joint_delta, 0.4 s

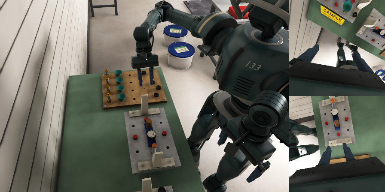R joints 69 78 -65 128 -79 73 -29, 361 -226 247, 10 42 -90, 98 -21 1, 38. L joints 106 68 -77 129 -67 107 -115, 315 259 353, 0 0 -100, 0 -100 0, 110. Torso joints 487. Base. Camera 675 425 902, -30 -63 -72, -91 41 2

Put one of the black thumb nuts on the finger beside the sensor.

R440627466571455500393499 L500500500500500500499500 B500500500
